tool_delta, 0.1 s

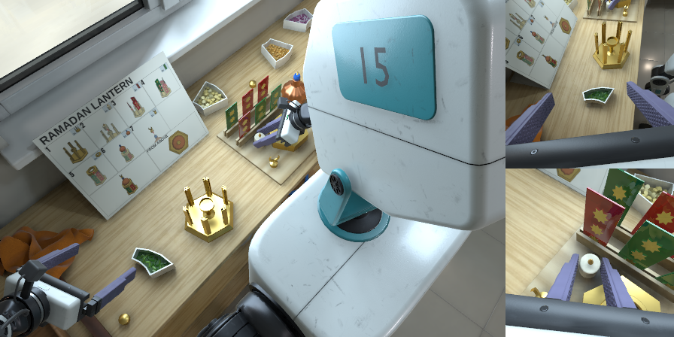R 25 936 666, -62 77 17, 25 0 97, 39. L -312 735 208, 25 74 62, 93 0 -37, 128. Base. Camera 978, 0 86 51, 100 0 0

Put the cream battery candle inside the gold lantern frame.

R500500500500500500461 B500500500
